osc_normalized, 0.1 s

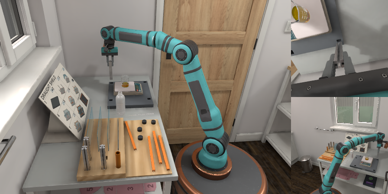R 862 -176 971, 0 0 -100, 90 43 0, 20. Base. Camera 154 1159 1572, 27 -82 -50, -95 -33 2

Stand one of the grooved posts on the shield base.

[0.000, 0.000, 0.000, 0.000, 0.000, 0.000, 1.00, 0.000, 0.000, 0.000]
